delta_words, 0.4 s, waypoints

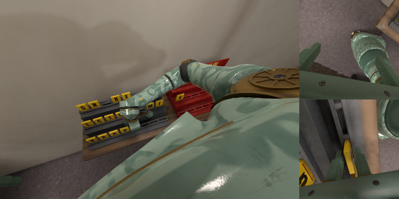R -82 597 221, 0 100 0, 32 0 -95, 23. L -427 386 -57, 0 100 0, 79 0 62, 110. Base. Head -38 56. Camera 1455, 0 83 56, 100 0 0

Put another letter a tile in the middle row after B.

R right 0 cw 1 close 23 L right 0 B500500500
